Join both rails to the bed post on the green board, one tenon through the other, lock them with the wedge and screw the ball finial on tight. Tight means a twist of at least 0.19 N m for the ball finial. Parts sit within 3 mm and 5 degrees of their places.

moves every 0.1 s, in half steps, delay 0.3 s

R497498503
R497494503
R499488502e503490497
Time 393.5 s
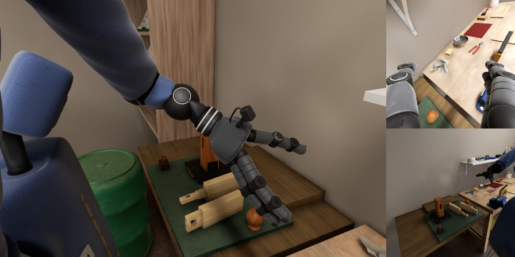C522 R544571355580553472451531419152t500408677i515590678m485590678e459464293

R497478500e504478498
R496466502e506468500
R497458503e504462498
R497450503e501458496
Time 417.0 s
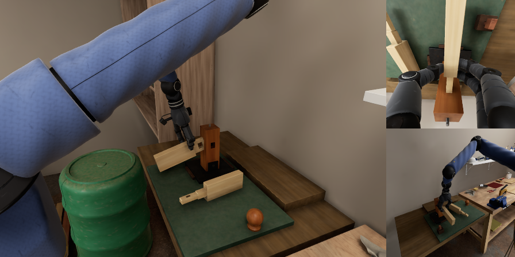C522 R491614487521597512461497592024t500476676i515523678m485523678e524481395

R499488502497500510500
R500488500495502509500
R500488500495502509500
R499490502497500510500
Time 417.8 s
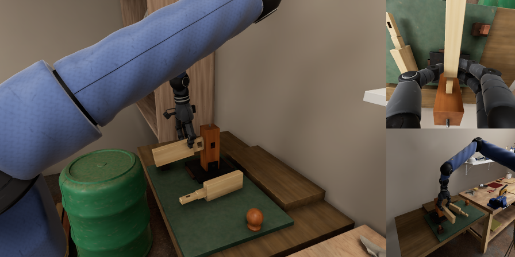C522 R491611487508599507461497592024t500476676i515523678m485523678e528483391

hold
hold
R497498500
R494498500499502502500
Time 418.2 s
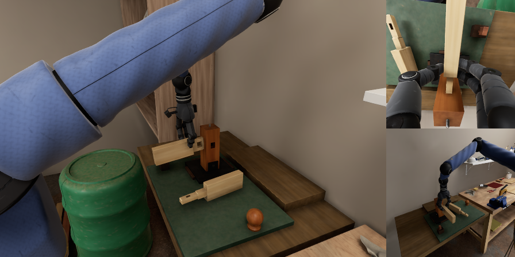C522 R491611486505600506461497592024t500476676i515523678m485523678e528483391

hold
R496498499497500503500
R496498499496500505500
hold
R497496500500500503500
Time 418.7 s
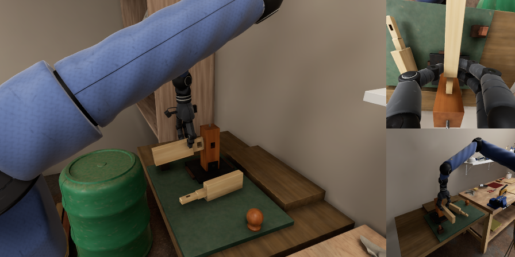C522 R490611487505600505462497592024t500476676i515523678m485523678e528483391

R498496499500500503500
R500496500
R499496502499500502500
R499496502
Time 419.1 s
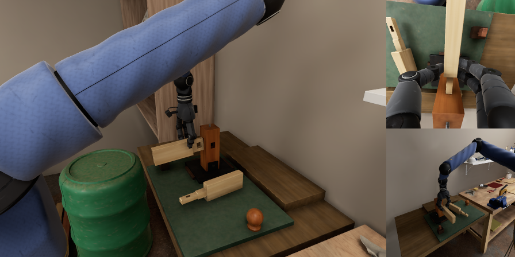C522 R490611487503600504462497592024t500476676i515523678m485523678e529484391

R499496502499500502500
R500496500
R502494501499500502500
R503494503497500503500t500521492i500480492m500482494
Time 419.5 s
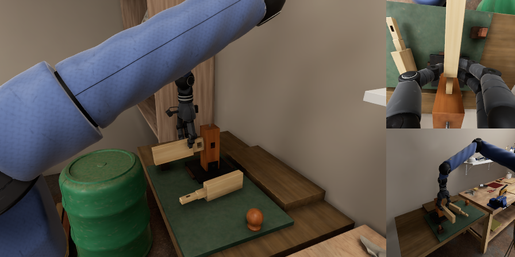C522 R491611487502600504462497592024t500476676i515523678m485523678e529485391

R505494504499500504500
R497498500500500500500
hold
hold
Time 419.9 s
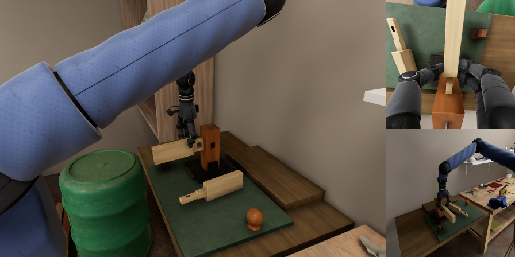C522 R491611487500600503462497592024t500476676i515523678m485522678e529485391

hold
hold
hold
R497494500500502503500
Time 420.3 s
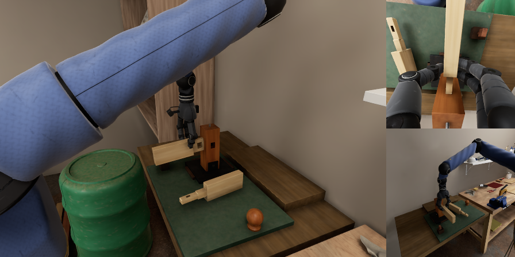C522 R491611487500600503462497592024t500476676i515523678m485522678e529485391

R497494500499502504500
hold
R497494500496500505500
R497492500498500506500
R497494500498500506500
R497494500498500506500
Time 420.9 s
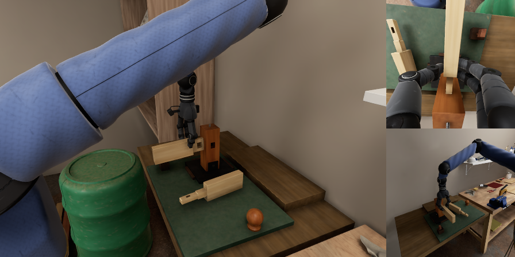C522 R491611487499600503462497593024t500476676i515523678m485522678e530486390

R497494500
R499494502499500502500
R499494502497500503500
hold
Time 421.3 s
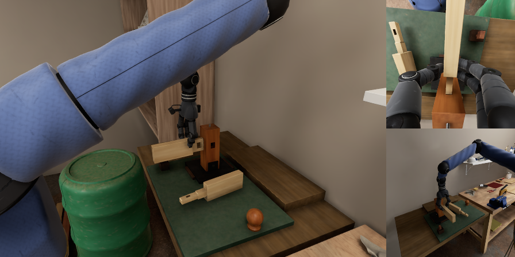C522 R491610487494600501462497593024t500476676i515523678m485522678e531487390

R500496500
R502496501
R502494501500500503500
R502494501
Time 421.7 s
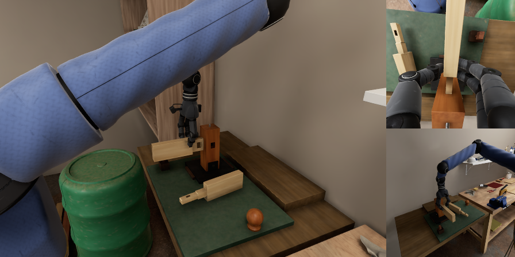C522 R491610487493600500462497593024t500476676i515523678m485522678e531487390

R504494501
R503496503
R505496504
R505496504
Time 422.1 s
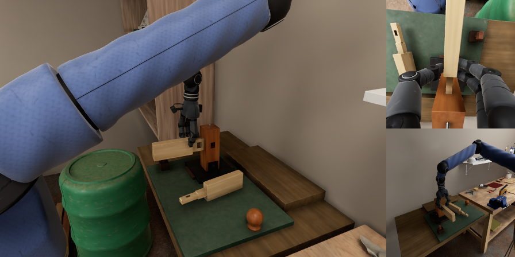C522 R492610487492600500463497593024t500476676i515523678m485522678e532487389

R505494504
R506494502
R506496502
R507496504
